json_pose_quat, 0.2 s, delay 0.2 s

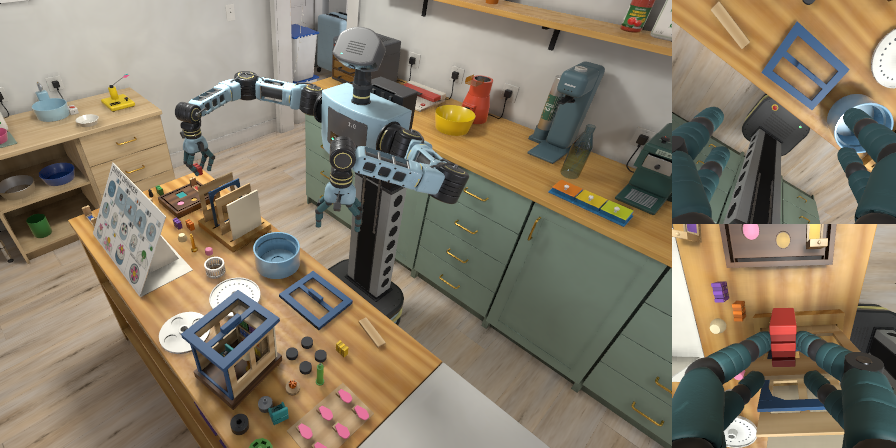R 510 -376 231, 0 4 -100, -100 -4 0, 13, tips 19 -15 132, 19 14 132, -19 25 131, -19 -25 131. L 429 298 348, -1 -2 -100, 64 -76 1, 93, tips 19 54 131, 19 -55 131, -19 -55 131, -19 55 131. Base. Camera 1088 958 1100, -54 -55 -63, -73 68 4
{"right": {"position": [0.510, -0.376, 0.231], "rotation": [0.016, -0.722, 0.692, 0.014], "gripper": 0.013, "thumb": [0.019, -0.015, 0.132], "index": [0.019, 0.014, 0.132], "middle": [-0.019, 0.025, 0.131], "ring": [-0.019, -0.025, 0.131]}, "left": {"position": [0.429, 0.298, 0.348], "rotation": [0.007, 0.939, 0.343, -0.006], "gripper": 0.093, "thumb": [0.019, 0.054, 0.131], "index": [0.019, -0.055, 0.131], "middle": [-0.019, -0.055, 0.131], "ring": [-0.019, 0.055, 0.131]}, "base": [0.000, 0.000, 0.000]}

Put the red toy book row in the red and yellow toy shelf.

{"right": {"position": [0.482, -0.467, 0.159], "rotation": [0.015, -0.723, 0.691, 0.012], "gripper": 0.000, "thumb": [0.019, -0.006, 0.129], "index": [0.019, 0.002, 0.127]}, "left": {"position": [0.477, 0.355, 0.242], "rotation": [0.029, 0.855, 0.518, -0.017], "gripper": 0.062, "thumb": [0.019, 0.037, 0.131], "index": [0.019, -0.038, 0.131], "middle": [-0.019, -0.038, 0.131], "ring": [-0.019, 0.038, 0.131]}}
